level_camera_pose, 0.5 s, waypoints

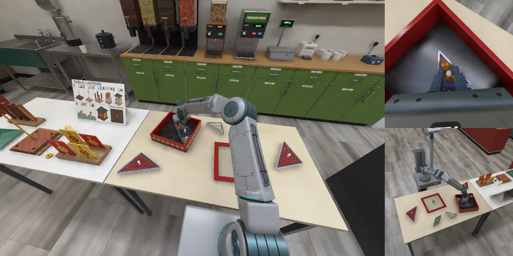R -89 654 696, -21 91 37, 88 1 47, 20. Base. Camera 1565, 0 71 71, 100 0 0
R478663424479591537588501547020 B500500500

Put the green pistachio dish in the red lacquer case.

R490650424478590537586501550034
